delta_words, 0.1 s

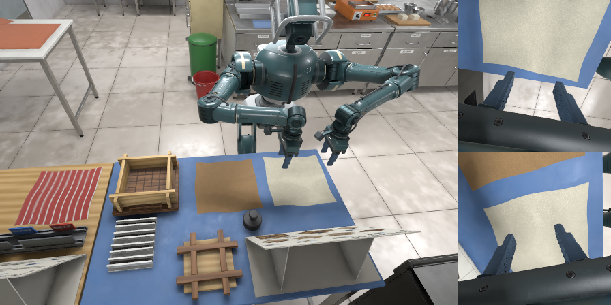R 244 725 664, -1 100 0, -7 0 100, 60. L 424 725 684, 0 100 0, -8 0 100, 60. Base. Camera 862, 3 72 69, 100 -4 0

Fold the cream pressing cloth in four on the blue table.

R left 1 down 15 away 1 L down 15 B500500500
